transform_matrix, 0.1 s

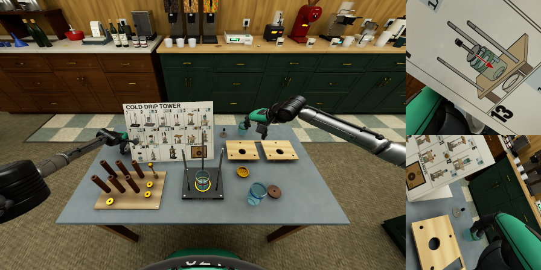R 559 -229 943, 12 -21 -97, 83 56 -1, 70, tips 15 4 125, 24 89 126, 6 89 125, -10 40 66, -22 39 60. L 617 431 760, -1 26 -96, -100 -2 0, 60, tips 15 -9 125, 24 -83 125, 6 -83 125, -10 -40 66, -21 -39 60. Base. Head 0 43. Camera 103 0 1388, 70 0 -72, 0 -100 0
right matrix: -0.548 0.827 0.124 0.559 0.801 0.562 -0.208 -0.229 -0.242 -0.015 -0.970 0.943; gripper: 0.070; thumb: 0.015 0.004 0.125; index: 0.024 0.089 0.126; middle: 0.006 0.089 0.125; ring: -0.010 0.040 0.066; little: -0.022 0.039 0.060
left matrix: 0.024 -1.000 -0.006 0.617 -0.964 -0.025 0.264 0.431 -0.264 -0.001 -0.965 0.760; gripper: 0.060; thumb: 0.015 -0.009 0.125; index: 0.024 -0.083 0.125; middle: 0.006 -0.083 0.125; ring: -0.010 -0.040 0.066; little: -0.021 -0.039 0.060
base: 0.000 0.000 0.000
head: 0.002 0.752

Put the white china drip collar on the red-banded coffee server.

right matrix: -0.548 0.827 0.124 0.559 0.801 0.561 -0.208 -0.229 -0.242 -0.015 -0.970 0.943; index: 0.024 0.090 0.126; middle: 0.006 0.090 0.126; little: -0.021 0.039 0.059
left matrix: 0.026 -1.000 0.000 0.617 -0.964 -0.025 0.264 0.432 -0.264 -0.007 -0.965 0.760; gripper: 0.049; thumb: 0.015 -0.015 0.125; index: 0.024 -0.079 0.125; middle: 0.006 -0.079 0.125; little: -0.021 -0.039 0.059
head: -0.001 0.750
